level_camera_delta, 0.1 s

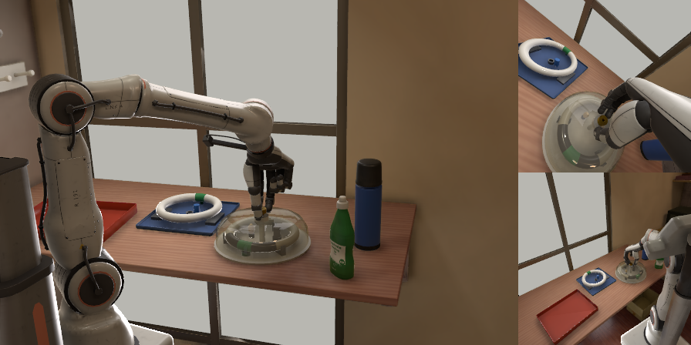R -14 565 1416, -2 100 -1, 25 2 97, 32, tips 21 40 177, 34 93 178, 9 94 178, -14 58 89, -31 56 80. Base. Camera 1433, -1 31 95, 100 3 0

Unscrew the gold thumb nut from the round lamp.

R499499500500526498499t500500500i500500500m500499500r500500503l501501501 B500500500
